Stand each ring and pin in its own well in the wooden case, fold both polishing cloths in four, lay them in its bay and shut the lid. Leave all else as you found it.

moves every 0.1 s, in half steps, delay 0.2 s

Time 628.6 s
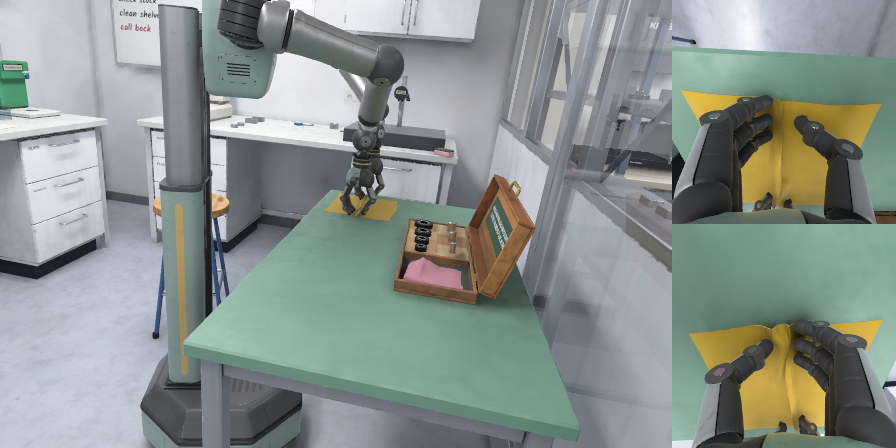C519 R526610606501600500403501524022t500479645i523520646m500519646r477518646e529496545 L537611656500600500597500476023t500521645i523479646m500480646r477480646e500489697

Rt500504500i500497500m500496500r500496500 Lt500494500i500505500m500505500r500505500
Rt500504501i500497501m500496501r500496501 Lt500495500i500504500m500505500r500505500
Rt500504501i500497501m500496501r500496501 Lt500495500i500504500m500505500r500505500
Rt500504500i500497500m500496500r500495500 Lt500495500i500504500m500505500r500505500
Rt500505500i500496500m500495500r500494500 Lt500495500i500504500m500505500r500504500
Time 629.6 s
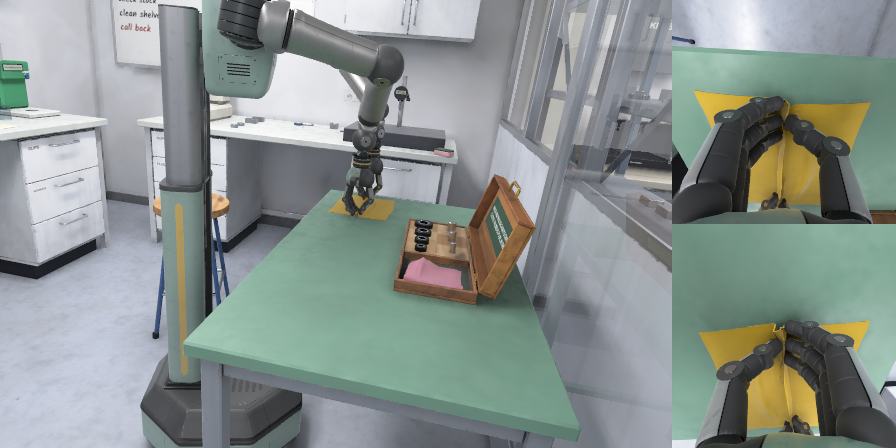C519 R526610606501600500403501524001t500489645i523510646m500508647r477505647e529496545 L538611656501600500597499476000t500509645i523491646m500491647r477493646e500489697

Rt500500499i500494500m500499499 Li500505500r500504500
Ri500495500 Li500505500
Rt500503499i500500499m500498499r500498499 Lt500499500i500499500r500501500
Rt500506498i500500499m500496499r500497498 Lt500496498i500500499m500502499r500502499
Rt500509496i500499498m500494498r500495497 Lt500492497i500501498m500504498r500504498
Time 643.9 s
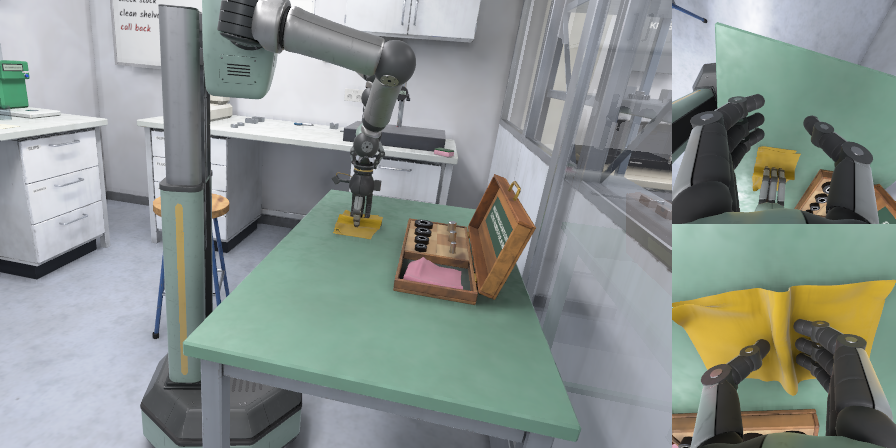C519 R526610581500600499520500598028t500475645i523519646m500520646r477520646e532495522 L533581654501600500600499496046t500533645i523469647m500469647r477469647e493477706

Ri500496501r500497501
Rt500504501i500496501m500497501r500497501
Rt500504501i500496501m500497501r500496501
Rt500504500i500495500m500496500r500496500
Rt500505500i500495500m500495500r500495500
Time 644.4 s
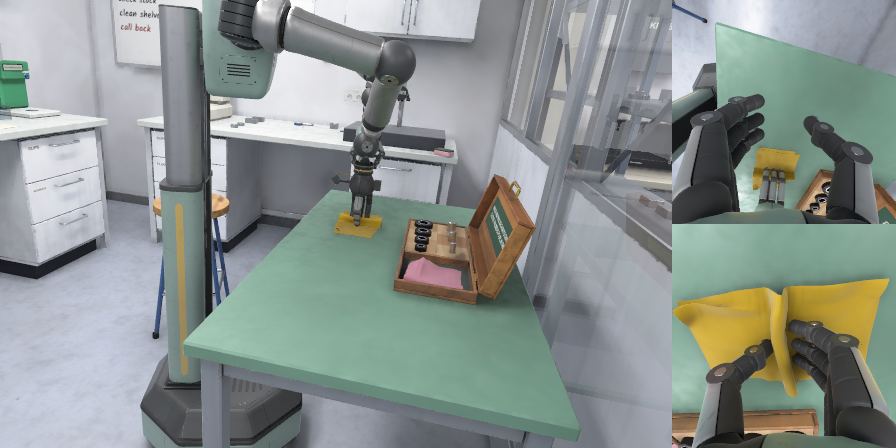C519 R526610581500600500520500598018t500480645i523514646m500516646r477516646e532495522 L533581654501600500600499496046t500533645i523469647m500469647r477469647e493477706

Rt500505500i500495500m500495500r500495500
Rt500505500i500495500m500496500r500495500
Rt500504500i500495500m500495500r500495500
Rt500504500i500495500m500495500r500495500
Rt500499500i500495500m500495500r500495500
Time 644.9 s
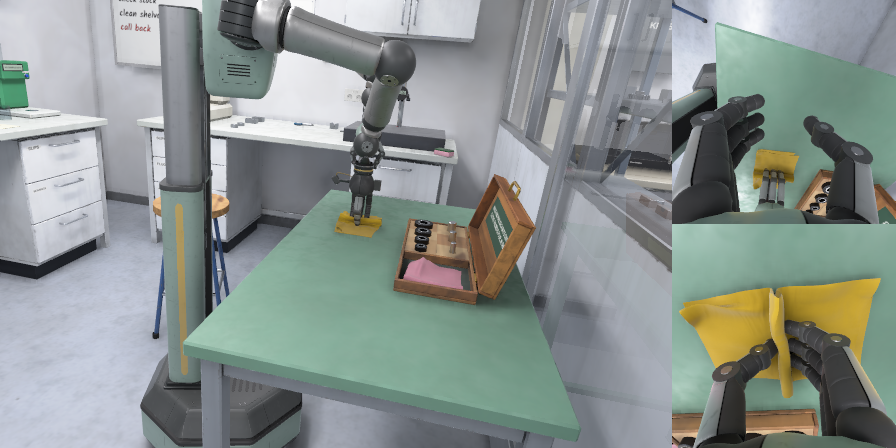C519 R526610581500600500520500598006t500486645i523507647m500510646r477509646e532495521 L533581654501600500600499496046t500533645i523469647m500469647r477469647e493477706

Rm500497500r500495500
Rm500500499r500495500
Rt500503499i500499499m500498499r500500499
Rt500507498i500498499m500497499r500499499
Rt500510497i500496498m500495498r500498498
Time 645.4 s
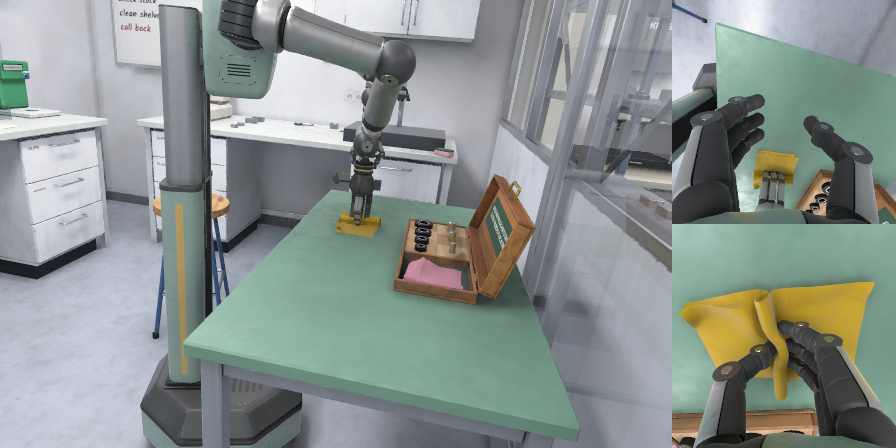C519 R526610581500600500520500598004t500486645i523502647m500507647r477503647e532495521 L533581654501600500600499496046t500533645i523469647m500469647r477469647e493477706

hold
hold
R497496497
R497480497
R498462498
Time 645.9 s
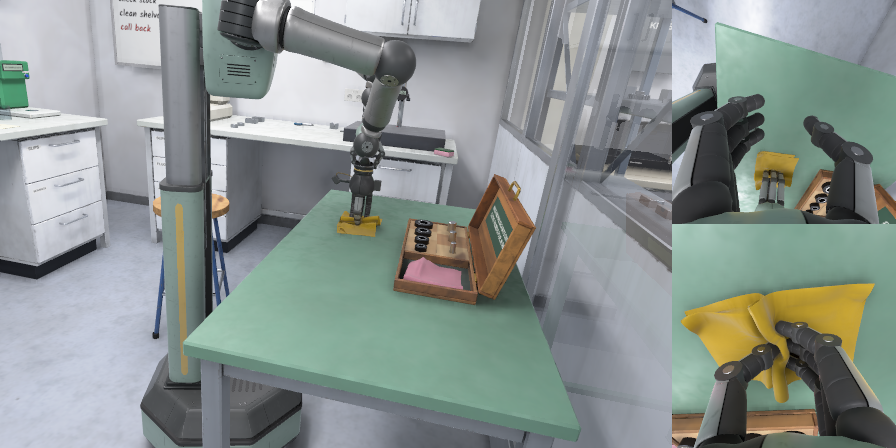C519 R526610581500600500520500598001t500489644i523500646m500508646r477502645e532495521 L533581654501600500600499496046t500533645i523469647m500469647r477469647e493477706

R497448497
R498448498m500493498
R500458498
R500474498
R500488498
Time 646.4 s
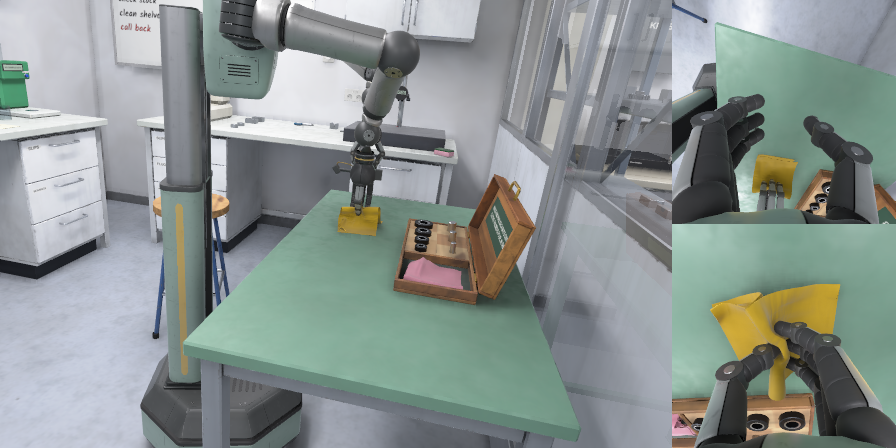C519 R526601581500600500520500598001t500490644i523499645m500508647r477501645e533489519 L533581654501600500600499496046t500533645i523469647m500469647r477469647e492477706

hold
hold
hold
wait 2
R497500497
Re501494504
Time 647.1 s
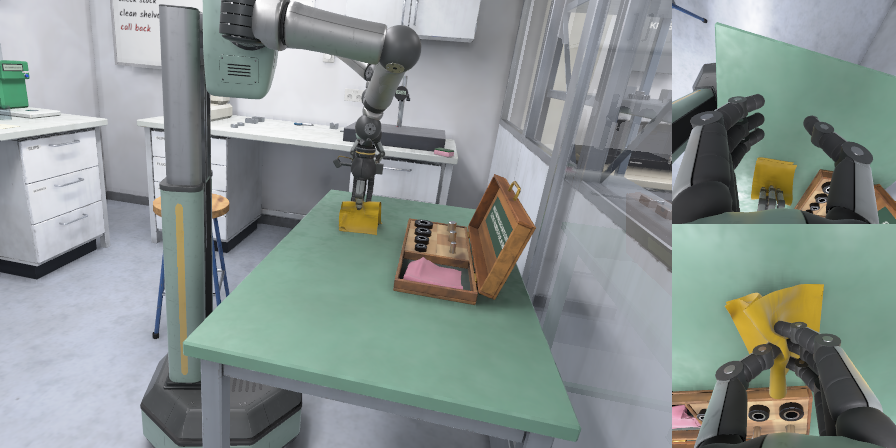C519 R526597581500600500520500598001t500490644i523499645m500508647r477501645e533487518 L533581654501600500600499496046t500533645i523469647m500469647r477469647e492477706

hold
R500498498
hold
R499496496
R503474493
R508450488
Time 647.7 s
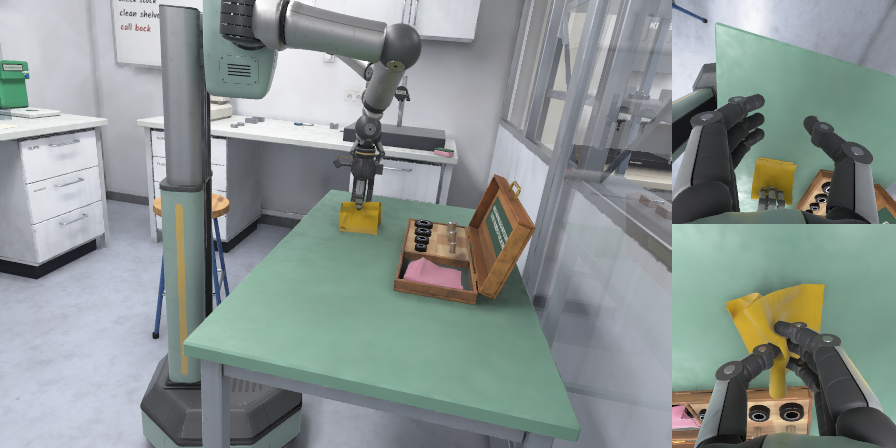C519 R526598580500600500520500598001t500490644i523499645m500508647r477501645e533486519 L533581654500600500600499496046t500533645i523469647m500469647r477469647e492477706

R511432485
R510426481
R515422476
R522428469e493446461
R534436458502498500500e487450452
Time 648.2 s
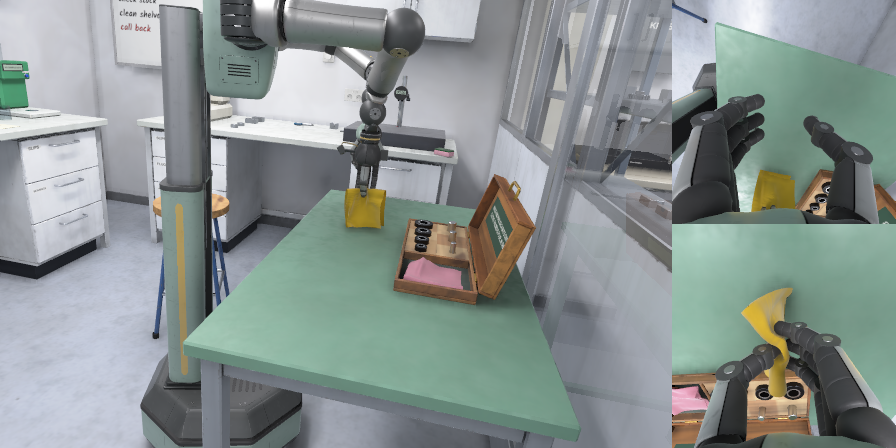C519 R529584578500600500520500598001t500490644i523499645m500508647r477501645e533478513 L533581654500600500600499496046t500533645i523469647m500469647r477469647e492477706

R543450445504500499500r500499500
R549470434506500499500
R554484429506500499500
R558496428506502499500t500507497
R558498428506502499500e474498438
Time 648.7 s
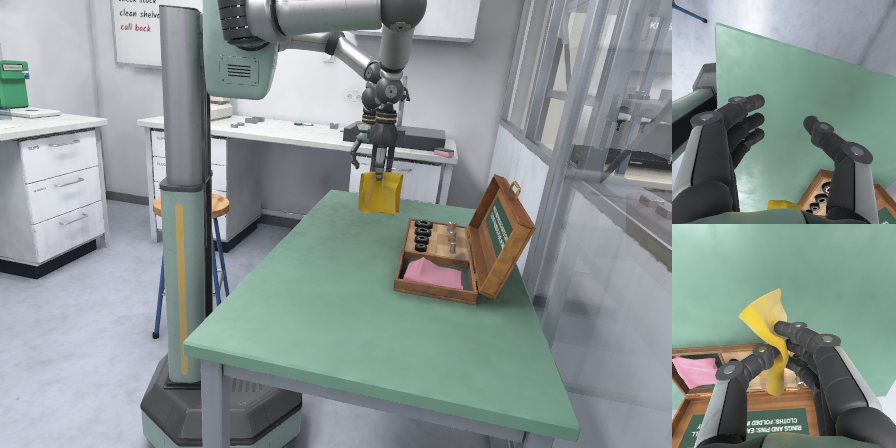C519 R538570565501600503520497598001t500490644i523499645m500508647r477501645e529467497 L533581654501600500600499496046t500533645i523469647m500469647r477469647e492477706

R558500428506500499500e473496443
R558498428505500497500e475502450
R556498428505500497500e475506454
R556498428508502498500e477502462
R556500428508502498500
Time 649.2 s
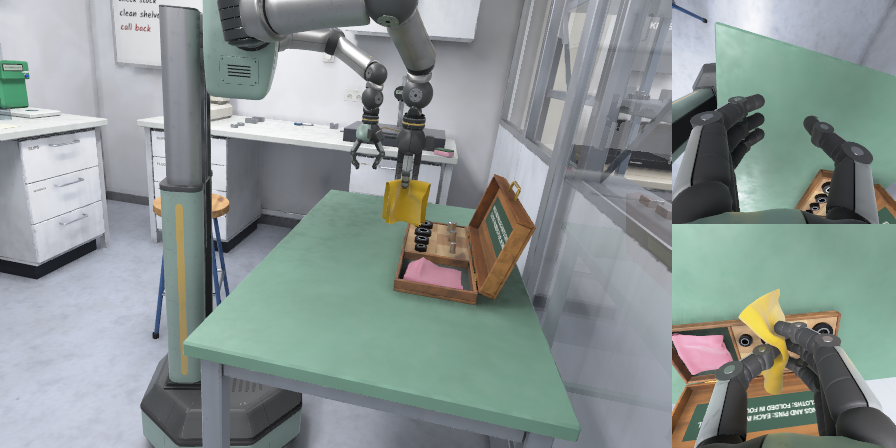C519 R555569546502600509520491597001t500490644i523499645m500508647r477501645e521467480 L533581654500600500600500496046t500533645i523469647m500469647r477469647e492477706

R556500428505500497500
R549506428505500497500
R541512427508502498500
R525522429512502497500
R508528435517500494500
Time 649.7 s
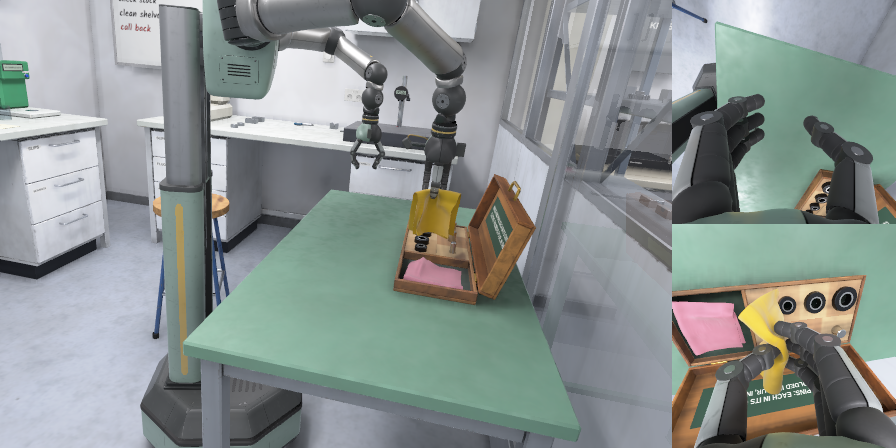C519 R570570527504599515521484597001t500490644i523499645m500508647r477501645e515468471 L533581654500600500600500496046t500533645i523469647m500469647r477469647e492477706

R495534440521500493500
R489538441521500493500e460526460
R486542446520500496500
R486542448516500497500
R486542448514500497500
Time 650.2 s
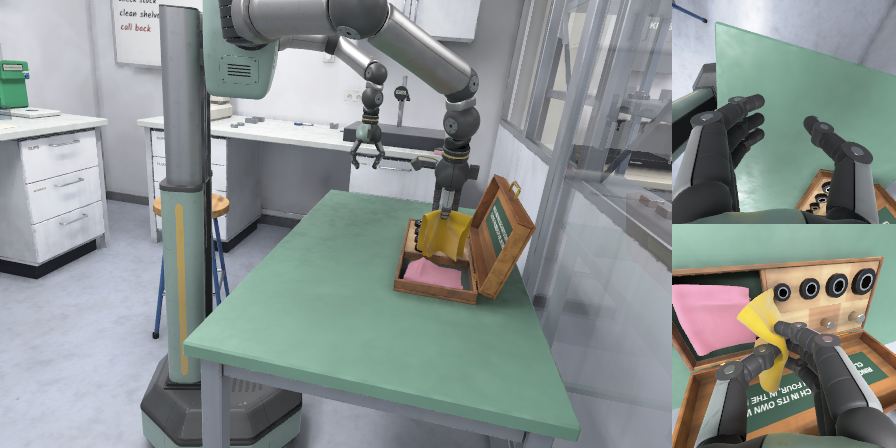C519 R573578509507595531520468593001t500490644i523499645m500509647r477501645e505475460 L533581653501600500600499496046t500533645i523469647m500469647r477469647e492477706

R486542448514500497500
R487542450514500497500
R484544448512500497500
R484544448512500497500
R487542450511500495500
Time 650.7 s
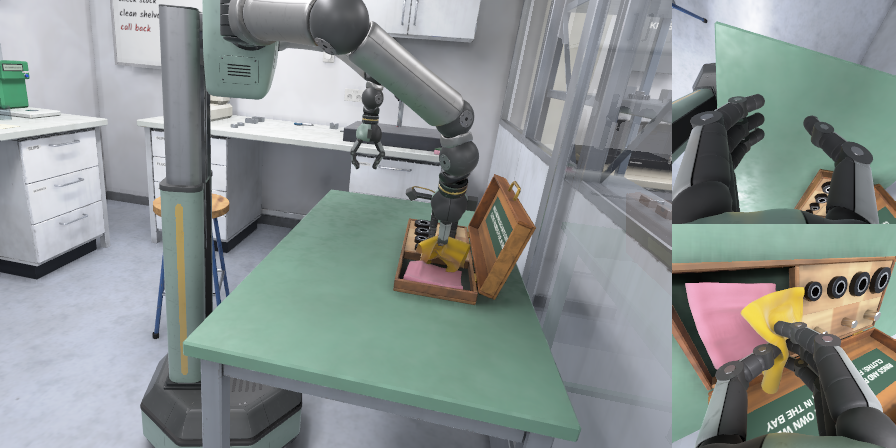C519 R570590495510589544519455587001t500490644i523499645m500509647r477501645e499482454 L533581654500600500600500496046t500533645i523469647m500469647r477469647e492477706

R488536457509500496500
R490528465508500498500
R494514481506500499500
hold
hold
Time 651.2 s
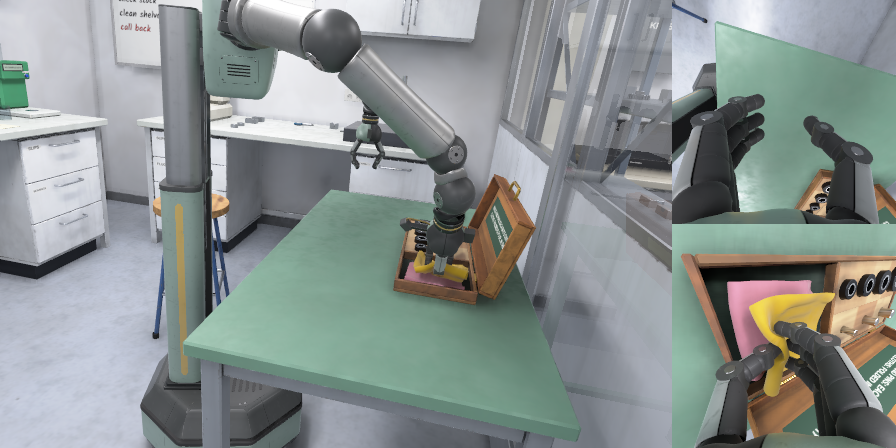C519 R567601483511584553518446582001t500490644i523499645m500509647r477501645e497490454 L533581653501600500600499496046t500533645i523469647m500469647r477469647e492477706

hold
hold
hold
R499496504
hold
hold
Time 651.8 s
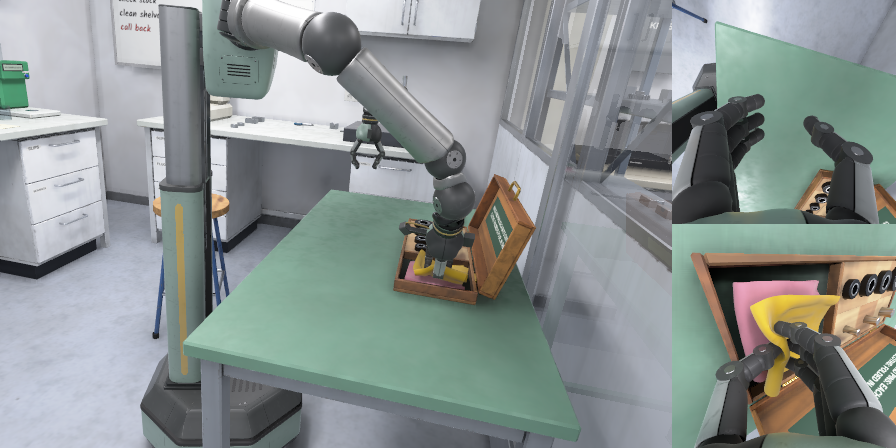C519 R566602482512584554518445582001t500490644i523499645m500509648r477501645e497490454 L533581653500600500600500496046t500533645i523469647m500469647r477469647e493477706

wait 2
Rt500504498i500501500m500494498r500501500
Rt500498499i500509501m500501498r500509501
R498496502t500491500i500516501m500508499r500516501
Rt500490501i500516501m500510499r500516501
Rt500490501i500514501m500509500
Rt500495501
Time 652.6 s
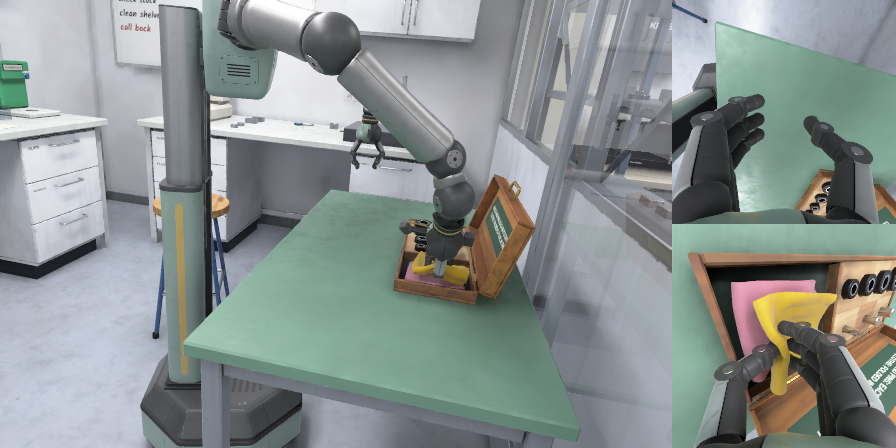C519 R567601482512584553518445582005t500488644i523505646m500510646r477508646e497490454 L533581653500600500600500496046t500533645i523469647m500469647r477469647e493477706

hold
hold
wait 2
R496496501
Rt500499500r500501500
R497484495t500496500i500504500m500504500r500504500
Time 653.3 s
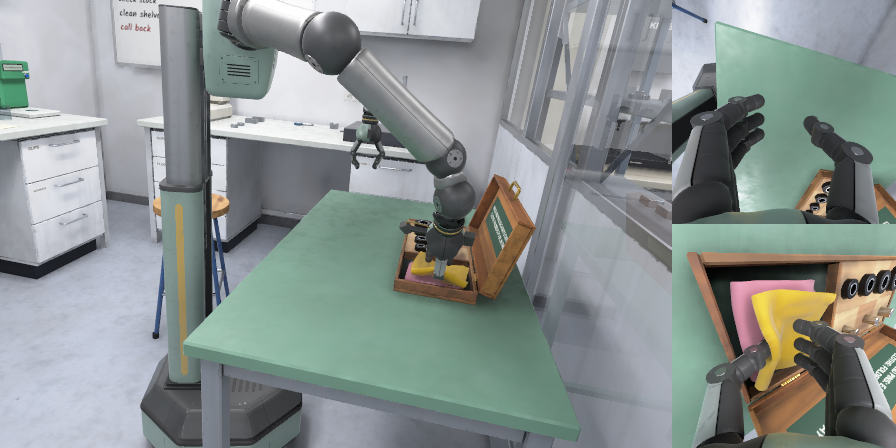C519 R567601482512584553518445582022t500479645i523519647m500519646r477519646e497490454 L533581653500600500600500496046t500533645i523469647m500469647r477469647e493477706

R495468485
R494456483498500498500t500499500i500501500m500501500r500501500
R493448489495496497500
R496448499489492494500
R500454510481486490500
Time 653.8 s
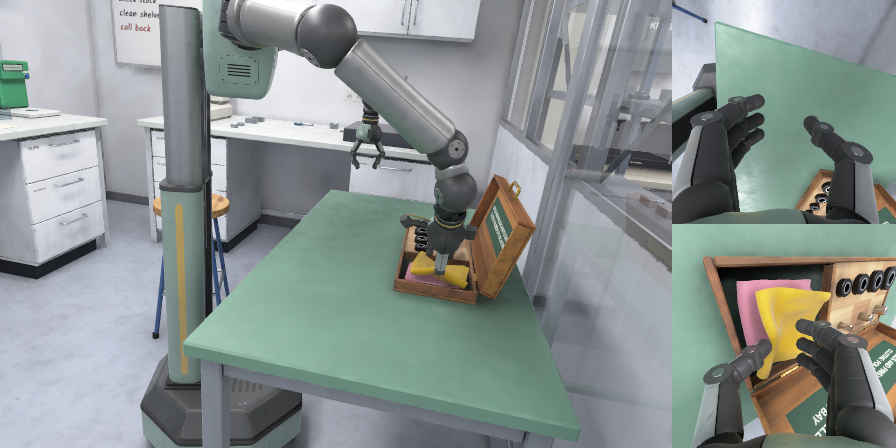C519 R566596480512584553517446582028t500477645i523522647m500522646r477522646e494487451 L533581653500600500600500496046t500533645i523469647m500469647r477469647e493477706

R500460520477482487500
R502464528476482485500
R503466530477482487500
R503466530479482488500
R501472524483486489500
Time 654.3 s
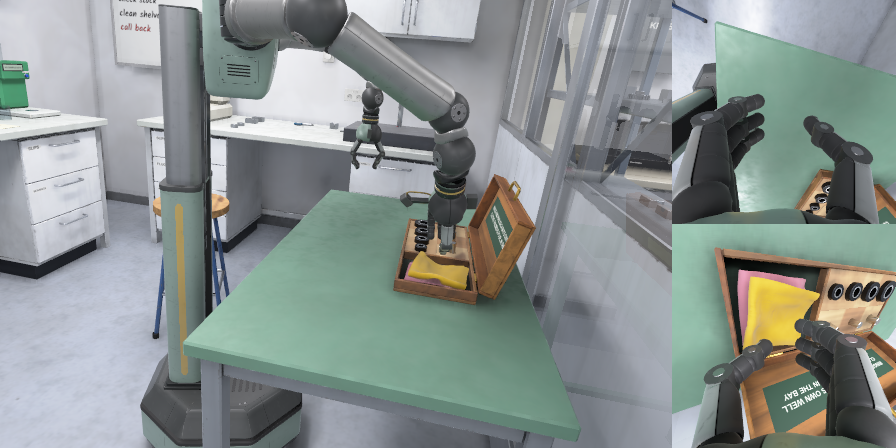C519 R566585482515590540502459591026t500477645i523521647m500521646r477521646e489479448 L533581653500600500600500496046t500533645i523469647m500469647r477469647e493477706

R500480516488490492500
R500488510493494495500
hold
hold
hold
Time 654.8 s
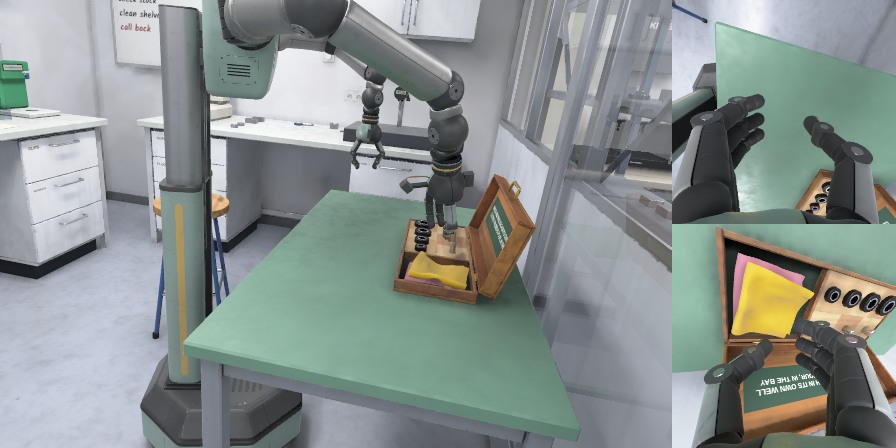C519 R567579487519594529488473596026t500477645i523521647m500521646r477521646e489476448 L533581653500600500600500496046t500533645i523469647m500469647r477469647e493477706

R496498501
hold
R494498501
hold
hold
R500498502
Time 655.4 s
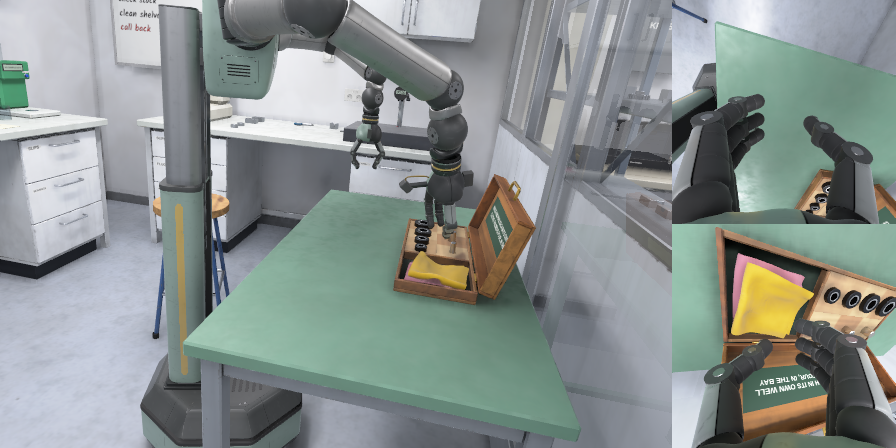C519 R567579488519594529488473595026t500477645i523521647m500521646r477521646e489476448 L533581653500600500600500496046t500533645i523469647m500469647r477469647e493477706

R508492507495494497500
R516484515490488494500
R526474523484480493500
R533468529482476492500
R538466533479474490500
R536468531479472488500
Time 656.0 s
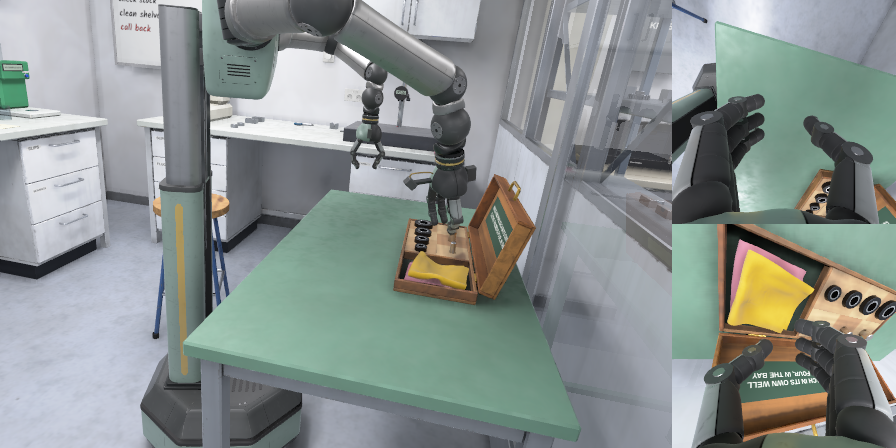C519 R571576490519595524479480596026t500477645i523521647m500521646r477521646e492475450 L533581653501600500600499496046t500533645i523469647m500469647r477469647e493477706

R536466531479472488500
R533468529479472490500
R535466529479472490500
R533468528479472490500
R531468528479472488500
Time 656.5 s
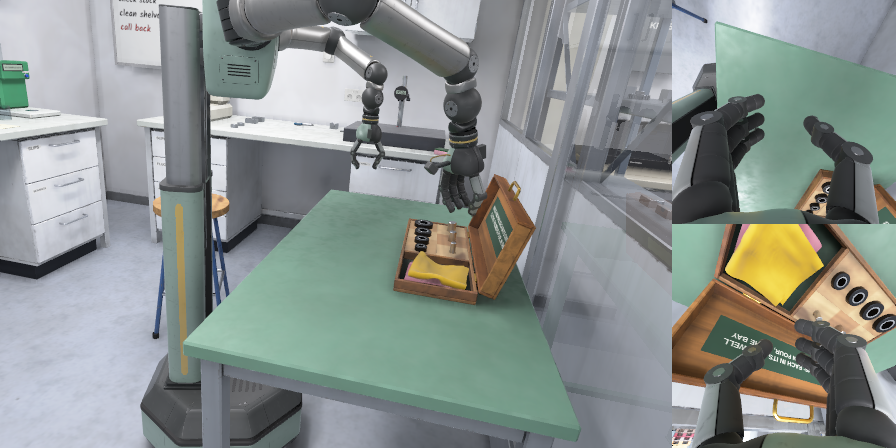C519 R581568498524596512454501589026t500477645i523521647m500521646r477521646e503469458 L533581653500600500600500496046t500533645i523469647m500469647r477469647e493477706

R531468528481472488500
R529468528481472490500e527490531
R528468526479472488500
R528468526479472488500
R528468526479472488500
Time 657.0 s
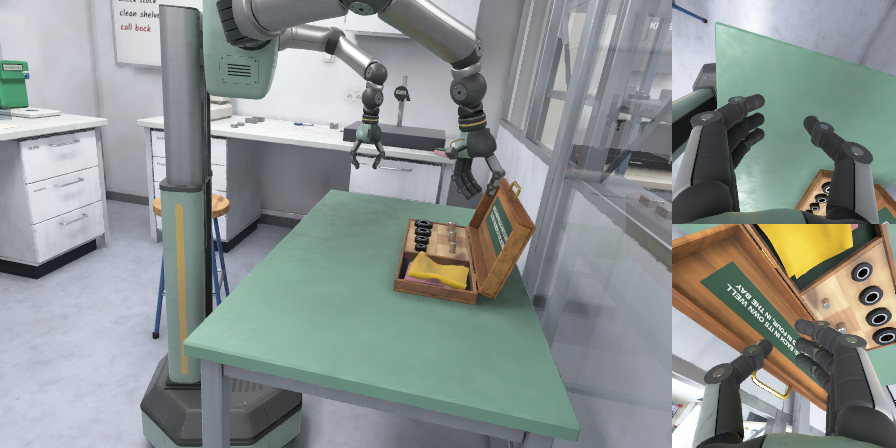C519 R591559505532595501433522571026t500477645i523521647m500521646r477521646e510464465 L533581654500600500600499496046t500533645i523469647m500469647r477469647e493477706

R526468527479472490500
R524470525479472490500
R526468525481472488500
R526468523481474488500
R525476521481474490500
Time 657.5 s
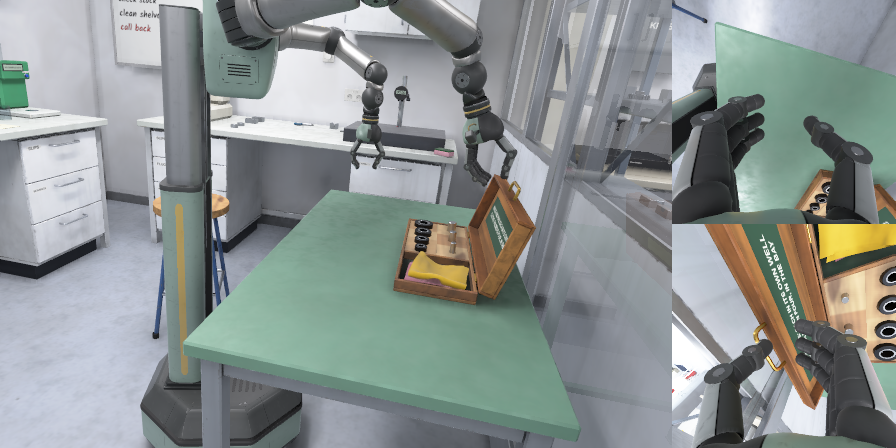C519 R599551512542591492420540545026t500477645i523521647m500521646r477521646e515459473 L533581654500600500600500496046t500533645i523469647m500469647r477469647e493477706

R527484519482476492500
R525498513488484492500
R522508507495492495500
R510510500
hold
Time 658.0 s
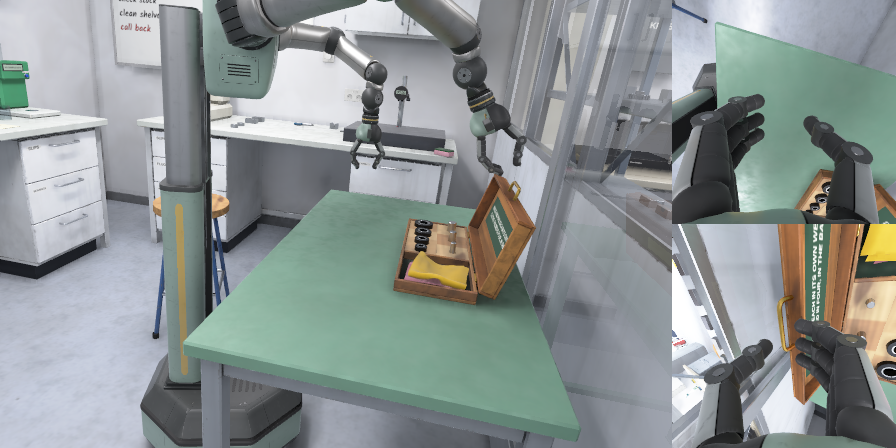C519 R607546517551585489417553520026t500477645i523521647m500521646r477521646e518457479 L533581654500600500600499496046t500533645i523469647m500469647r477469647e492477706

hold
hold
R498498500
hold
R502506500
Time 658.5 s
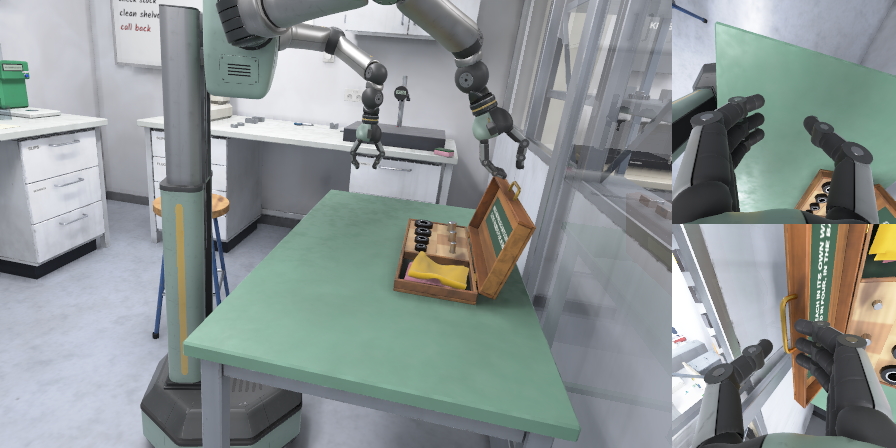C519 R609548517552585489417553518026t500477645i523521647m500521646r477521646e519458480 L533581654501600500600499496046t500533645i523469647m500469647r477469647e492477706

R510518498
R517530494e515532513
R520536496e518536516
R518534496500500500500e516528519
R516528497e514524517
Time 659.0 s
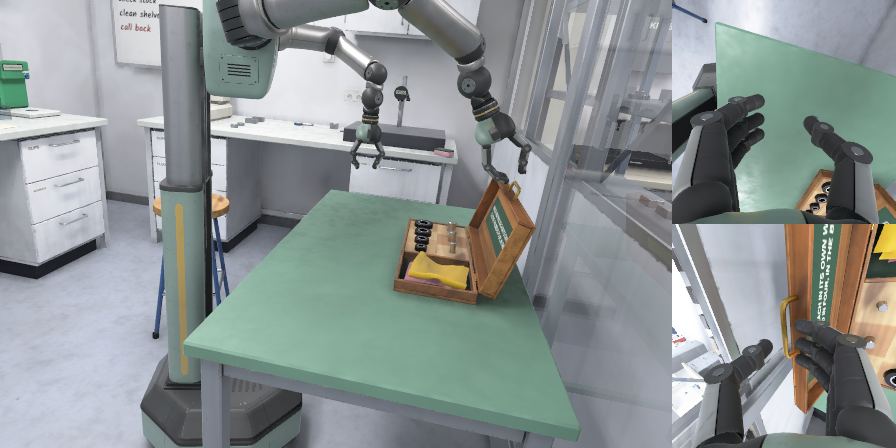C519 R611552516552585489417553518026t500477645i523521647m500521646r477521646e521461481 L533581654501600500600499496046t500533645i523469647m500469647r477469647e492477706

R510518498500500500500
R502506500
R498502498
Rt500502500i500499500m500499500r500499500
Rt500505500i500495500m500496500r500496500
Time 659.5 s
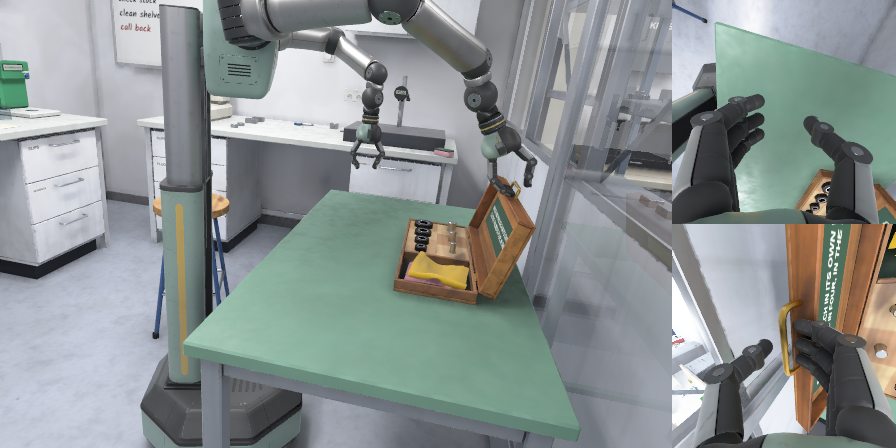C519 R615558516552585489417553518025t500477645i523520647m500521646r477521646e523466484 L533581654501600500600499496046t500533645i523469647m500469647r477469647e492477706

R498500498
Rt500505500i500495500m500496500r500496500
Rt500505500i500495500m500496500r500496500
Rt500505500i500495500m500496500r500496500
Rt500505500i500496500m500496500r500496500
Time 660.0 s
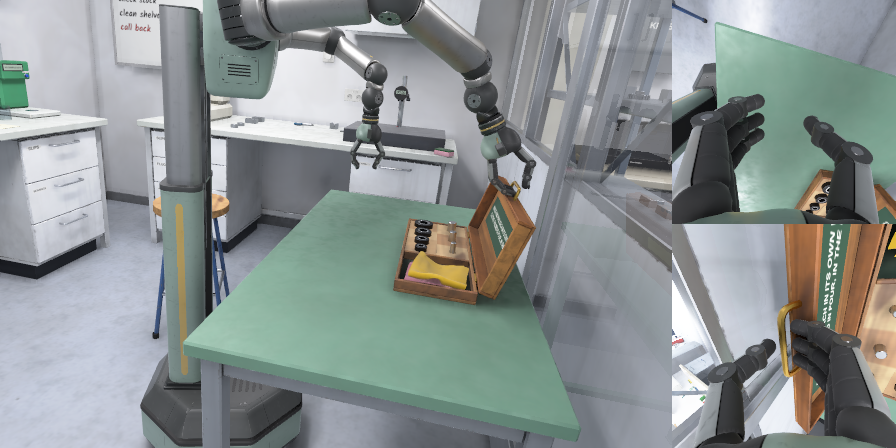C519 R615559516552585489417553518017t500482645i523516647m500517646r477517646e523466484 L533581654500600500600500496046t500533645i523469647m500469647r477469647e492477706

Rm500496500r500496500
Rt500502499m500499500r500499500
Rt500504498i500497499m500499499r500499499
R494496501t500504498
R475492506t500504499i500496499m500498500r500498500
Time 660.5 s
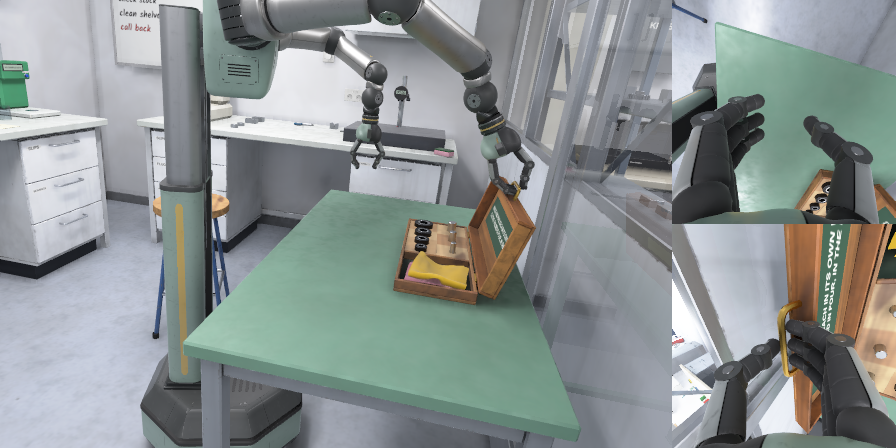C519 R615559516552585489417553518007t500488644i523511647m500512646r477512646e523466484 L533581654500600500600499496046t500533645i523469647m500469647r477469647e492477706

R451484509500500498500
R427482514i500498499m500499500
R414484517500500498500t500504498
R410494518499500496500t500505498i500498499m500499499r500499499e482490475
R410502520m500499500e486490483
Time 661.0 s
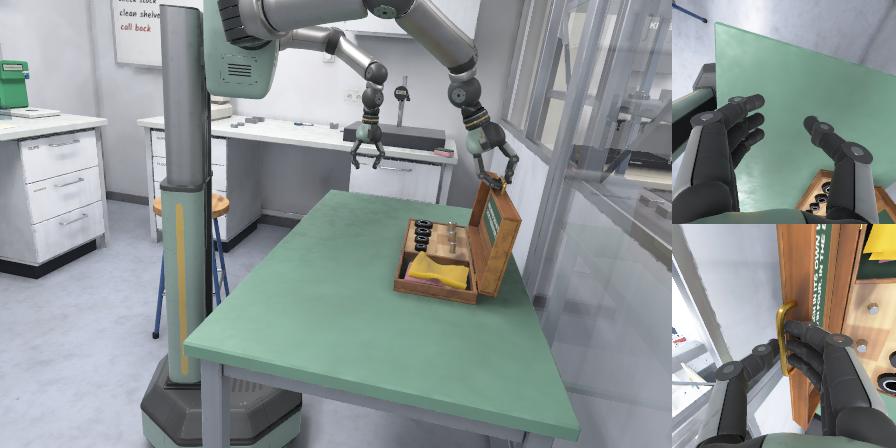C519 R604556518553584488418554518004t500489644i523509646m500511646r477511646e520464479 L533581654500600500600500496046t500533645i523469647m500469647r477469647e492477706

R410510520500500498500t500503499
R414516519500500498500r500499500
R414526519500500498500i500497499m500498499
R416532517500502498500
R420540518500500498500
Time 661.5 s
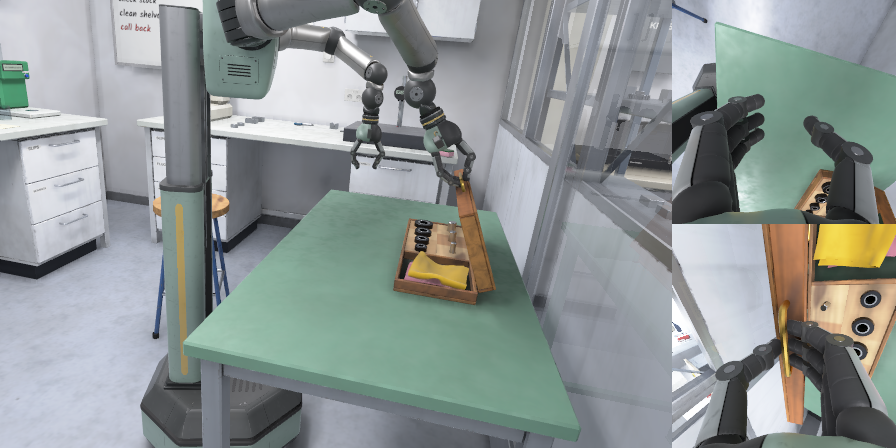C519 R581559523555582488419557518003t500491644i523510646m500511646r477511646e515462472 L533581654500600500600500496046t500533645i523469647m500469647r477469647e492477706

R424548517497500497500r500498499
R430554516e516548517
R434560515500500498500
R439566513500500498500
R445570512499500496500
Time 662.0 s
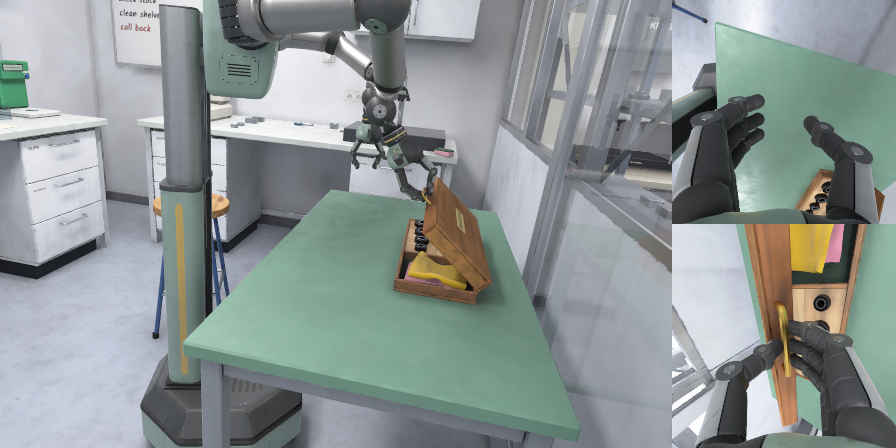C519 R561572528557581487421559518002t500491644i523509646m500510646r477510646e518471474 L533581654500600500600500496046t500533645i523469647m500469647r477469647e493477706

R453576510e505576511
R461576509500500498500e497576507
R470566505500500498500t500503499r500499500
R480554502500500498500
R486546503500500498500e495532503
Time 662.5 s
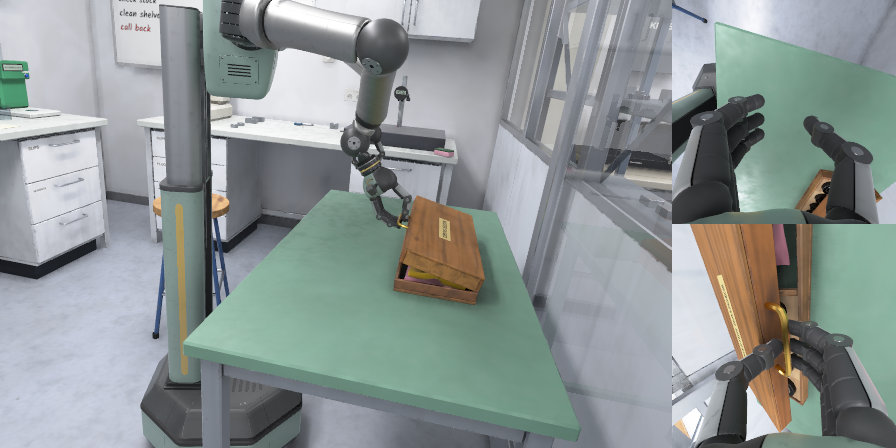C519 R549592530559579487422561517003t500490644i523509646m500510646r477510646e520488479 L533581654501600500600499496046t500533645i523469647m500469647r477469647e492477706

R488538501e489530496
R492522500e492518493
hold
Rt500505498i500499500
Rm500500501
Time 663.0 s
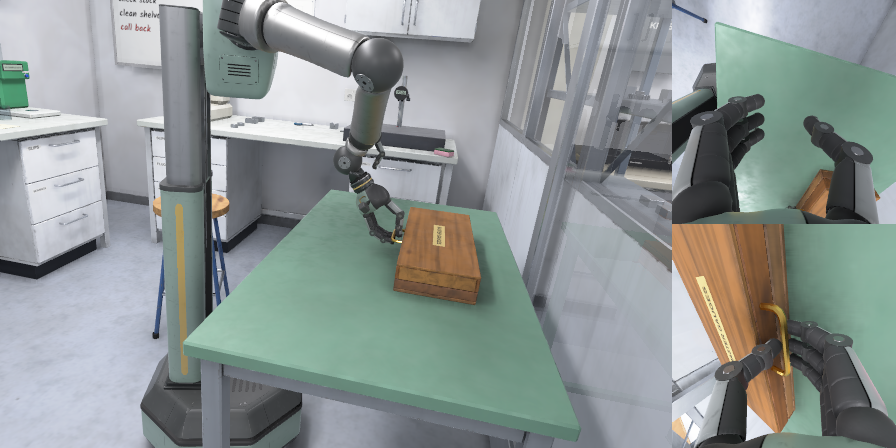C519 R547602531560579486423562517004t500488645i523509646m500510646r477510646e519497479 L533581654500600500600500496046t500533645i523469647m500469647r477469647e492477706

Rt500504498
Rt500501500m500500499
Rt500499500i500500499m500500499r500501500
Ri500501500m500501500
Rt500499500i500502500m500502500r500502500
Ri500502500m500502500r500502500
Rt500498499i500504500m500504500r500504500
Rt500493499i500508500m500507500r500507500
Rt500492499i500508500m500507501r500507500
Rt500495500
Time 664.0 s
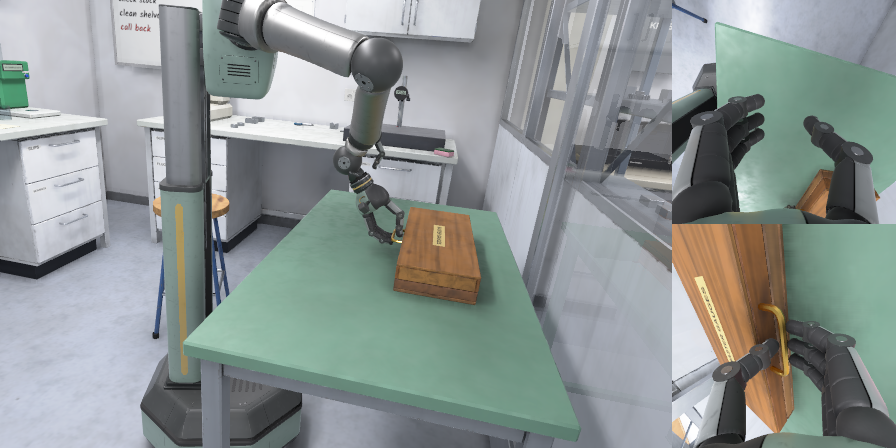C519 R547602531560579487423562517010t500485645i523512646m500513645r477513646e519497479 L533581654500600500600500496046t500533645i523469647m500469647r477469647e493477706

hold
Rt500498501
R498496500
R494488501502500508500t500497501m500501500
R488476503504500520500t500495501i500502500m500503500r500502500
R484462503506500527500t500494500i500506500m500506500r500506500
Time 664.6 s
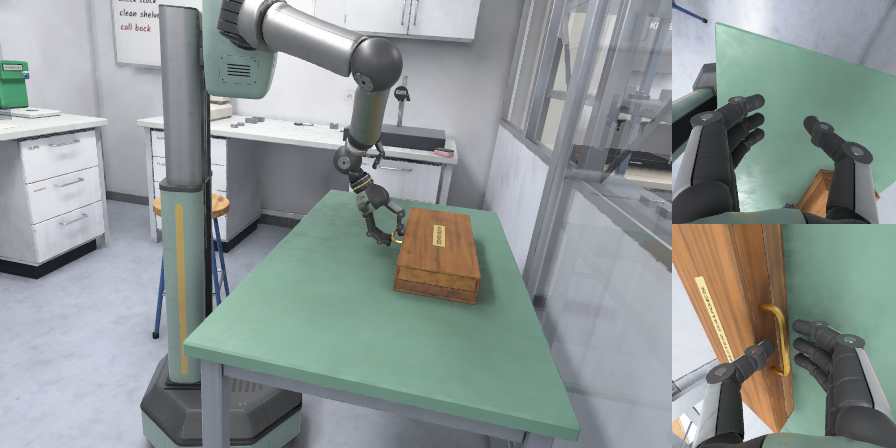C519 R547602531560579487423562517021t500480644i523519646m500519646r477519646e519497479 L533581654501600500600499496046t500533645i523469647m500469647r477469647e493477706

R482454504507500531500t500492500i500509500m500509500r500509500
R486448501508500535500t500490500i500511500m500511500r500511500
R490442500508500535500t500491500i500509500m500509500r500509500
R494440499506500536500
R498442498506500536500
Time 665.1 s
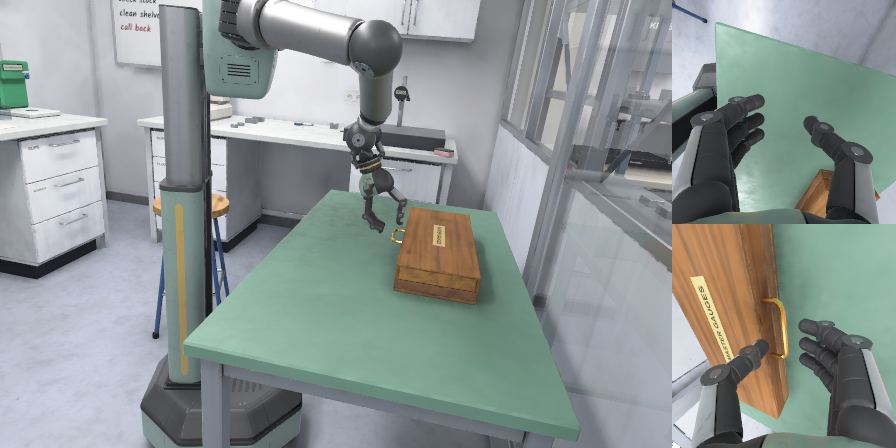C519 R543592532539592492410539520038t500472645i523527646m500527646r477527646e516488473 L533581654500600500600500496046t500533645i523469647m500469647r477469647e493477706

R500444500508500535500
R498448500507500533500e500464498 Le504500499
R498460498506500525500e503466503
R498474500503500516500e505474505
R498486500502500508500
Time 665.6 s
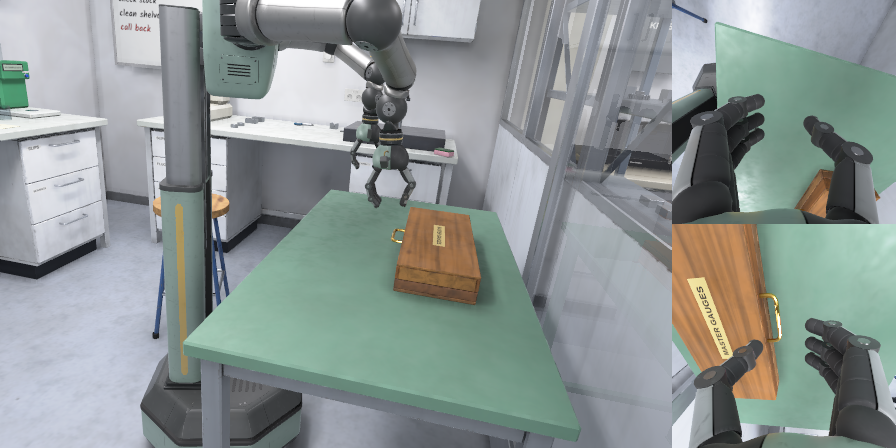C519 R542577532507600498403508522049t500466645i523532646m500533646r477533646e515477469 L533581654500600500600500496046t500533645i523469647m500469647r477469647e493477706

hold
hold
hold
hold
hold
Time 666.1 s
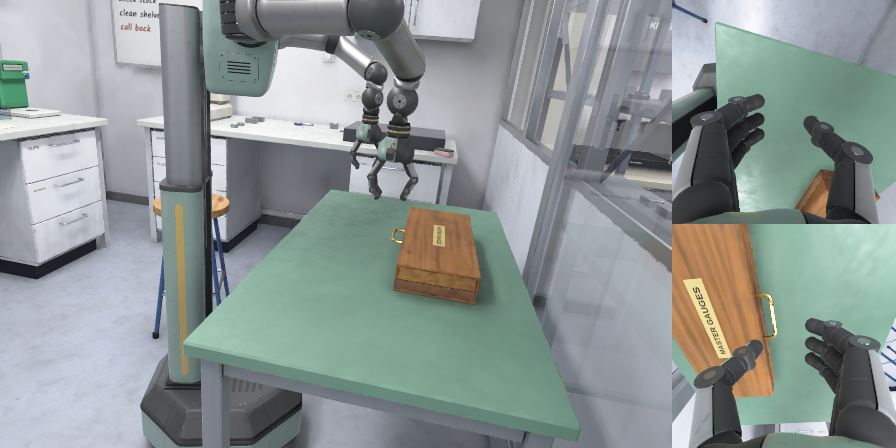C519 R541574532500600500402500522049t500466645i523532646m500533646r477533646e515474470 L533581654500600500600500496046t500533645i523469647m500469647r477469647e493476706

hold
hold
hold
hold
hold
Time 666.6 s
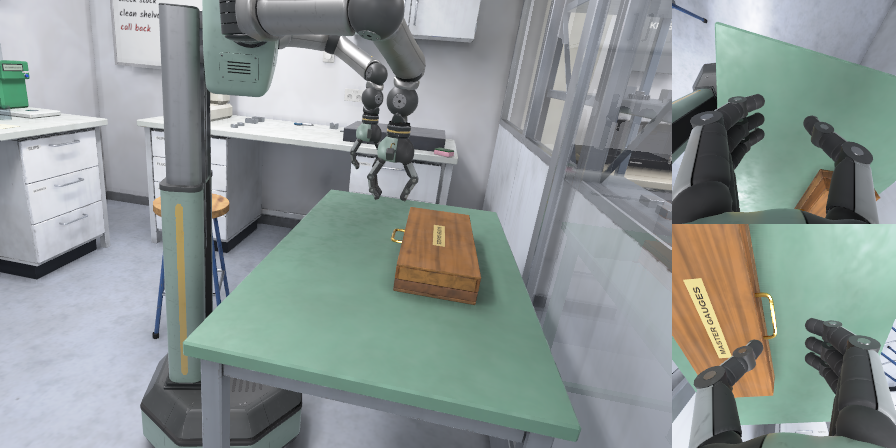C519 R541574532500600500402500522049t500466645i523532646m500533646r477533646e515474470 L533581654500600500600500496046t500533645i523469647m500469647r477469647e493476706

done
